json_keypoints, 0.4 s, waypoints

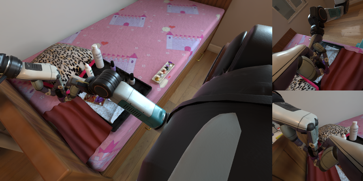R 514 -112 191, 36 72 -59, 88 -47 -3, 2, tips 9 32 122, 15 65 123, 7 33 70, -8 29 64, -17 31 56. L 517 -106 227, 1 0 -100, 40 92 1, 4, tips 16 -30 122, 26 -63 123, 4 -34 114, -8 -29 64, -18 -31 57. Camera 117 -58 614, 36 -47 -81, -79 -61 0
{"right": {"points": [470.2, -198.1, 262.4, 504.3, -107.0, 191.4, 523.4, -117.1, 190.8], "thumb": [9.4, 32.3, 121.7], "index": [15.3, 65.3, 122.6], "middle": [6.8, 32.6, 69.8], "ring": [-8.0, 29.0, 64.1], "little": [-17.0, 31.3, 56.4]}, "left": {"points": [516.4, -106.5, 346.5, 521.8, -95.1, 226.6, 512.4, -116.8, 226.5], "thumb": [15.7, -29.7, 122.5], "index": [26.1, -62.9, 122.9], "middle": [3.9, -33.7, 114.1], "ring": [-7.8, -28.8, 64.2], "little": [-17.6, -31.0, 56.8]}}

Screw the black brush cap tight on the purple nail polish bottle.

{"right": {"points": [470.0, -198.0, 263.0, 504.8, -107.2, 192.0, 522.5, -116.6, 191.5], "thumb": [17.7, 58.6, 110.9], "index": [19.4, 38.9, 114.5], "middle": [6.8, 32.7, 69.4], "ring": [-7.7, 29.3, 63.1], "little": [-16.8, 31.3, 56.5]}, "left": {"points": [516.5, -106.5, 345.8, 527.8, -81.6, 226.0, 506.8, -130.4, 225.7], "thumb": [14.9, -21.1, 121.6], "index": [24.0, -74.8, 123.2], "middle": [5.8, -68.7, 121.4], "ring": [-8.2, -29.3, 70.5], "little": [-17.2, -30.5, 65.1]}}
